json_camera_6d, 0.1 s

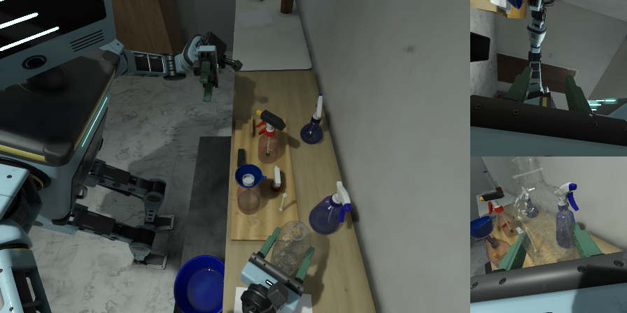R 123 186 522, 56 -58 58, 83 42 -37, 67. L -80 -185 662, -4 81 -59, -4 -59 -81, 52. Base. Camera 720, -5 -58 -81
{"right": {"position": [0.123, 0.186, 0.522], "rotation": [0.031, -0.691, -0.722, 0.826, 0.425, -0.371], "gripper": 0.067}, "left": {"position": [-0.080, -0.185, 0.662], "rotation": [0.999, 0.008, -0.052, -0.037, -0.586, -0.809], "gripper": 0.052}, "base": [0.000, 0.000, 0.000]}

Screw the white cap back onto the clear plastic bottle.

{"right": {"position": [0.123, 0.186, 0.522], "rotation": [0.031, -0.691, -0.722, 0.826, 0.425, -0.371], "gripper": 0.063}, "left": {"position": [-0.080, -0.185, 0.662], "rotation": [0.999, 0.008, -0.052, -0.038, -0.587, -0.809], "gripper": 0.052}, "base": [0.000, 0.000, 0.000]}
